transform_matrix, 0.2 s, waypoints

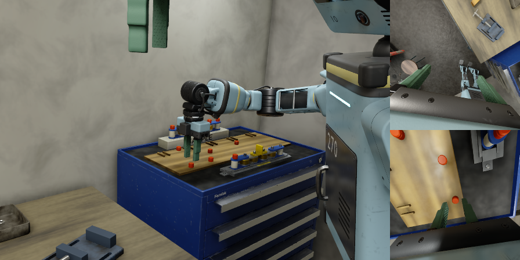R 450 -342 1011, 0 0 -100, -75 67 0, 33. L 440 362 1399, 0 0 -100, 0 -100 0, 110. Base. Camera 331 850 1418, 9 -96 -26, -99 -11 6
right matrix: -0.665 -0.746 -0.003 0.450 -0.746 0.665 0.004 -0.342 -0.001 0.005 -1.000 1.011; gripper: 0.033
left matrix: 1.000 0.000 -0.001 0.440 0.000 -1.000 0.000 0.362 -0.001 0.000 -1.000 1.399; gripper: 0.110
base: 0.000 0.000 0.000

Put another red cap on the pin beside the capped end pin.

right matrix: -0.672 -0.741 0.005 0.450 -0.741 0.672 0.003 -0.341 -0.005 -0.001 -1.000 0.998
left matrix: 1.000 0.000 -0.002 0.440 0.000 -1.000 0.000 0.362 -0.002 0.000 -1.000 1.399
